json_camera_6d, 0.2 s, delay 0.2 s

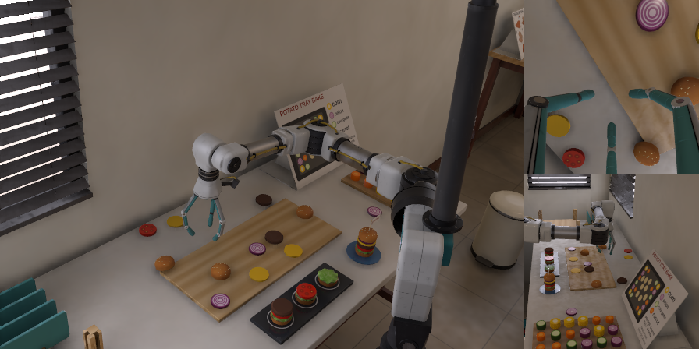R -172 173 1657, -10 84 54, -23 51 -83, 66, tips 0 -39 200, 34 20 200, -34 20 199. Base. Camera 1113, 9 -84 -54
{"arm": {"position": [-0.172, 0.173, 1.657], "rotation": [0.967, 0.206, -0.147, -0.235, 0.510, -0.827], "gripper": 0.066, "thumb": [0.000, -0.039, 0.200], "index": [0.034, 0.020, 0.200], "middle": [-0.034, 0.020, 0.199]}, "base": [0.000, 0.000, 0.000]}

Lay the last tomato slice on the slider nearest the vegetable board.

{"arm": {"position": [-0.173, 0.174, 1.656], "rotation": [0.967, 0.205, -0.148, -0.235, 0.511, -0.827], "gripper": 0.067, "thumb": [0.000, -0.039, 0.200], "index": [0.035, 0.020, 0.200], "middle": [-0.035, 0.020, 0.199]}, "base": [0.039, 0.075, 0.000]}
